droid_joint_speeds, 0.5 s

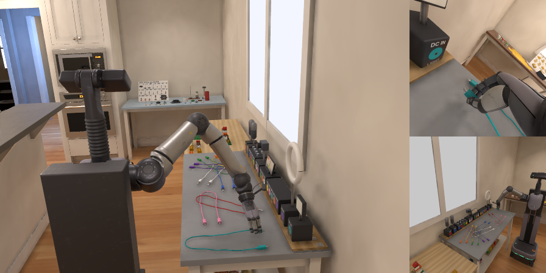R joints 133 35 -58 106 -24 -33 142, 107 -556 848, -1 -19 -98, -100 1 1, 8, tips 15 30 104, 17 51 106, 4 49 105, -10 44 102. Torso joints 747. Base. Camera -1009 -316 1582, 96 -4 -29, -5 -100 -4

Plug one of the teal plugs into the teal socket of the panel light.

[-0.30, -0.06, 0.10, -0.19, -0.03, -0.31, 0.02, 1.00, 0.001, 0.004, -0.003, 0.000, 0.000, 0.000, -0.001, -0.002, -0.002, 0.000, 0.000, 0.000, 0.000, 0.000, 0.000, 0.000]
